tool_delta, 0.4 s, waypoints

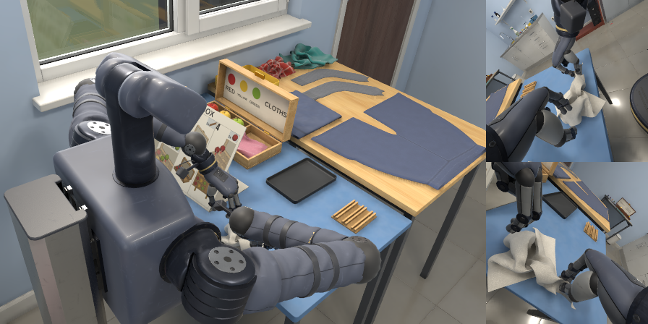R 120 1008 927, 0 100 0, 69 0 73, 0, tips 14 35 125, 24 48 125, 6 49 126, -10 43 56, -22 42 51. L 4 968 1044, 0 100 0, -92 0 39, 32, tips 15 -23 124, 24 -71 126, 7 -71 126, -10 -40 66, -21 -39 60. Base. Camera 1061, 4 60 80, 100 -7 0

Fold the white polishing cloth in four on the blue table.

R493519453500500502500t505537482i494483491m498483489r500500500l500500500 L500500500500500502501t500500500i500500500m500500500r500500499l500500500 B500500500
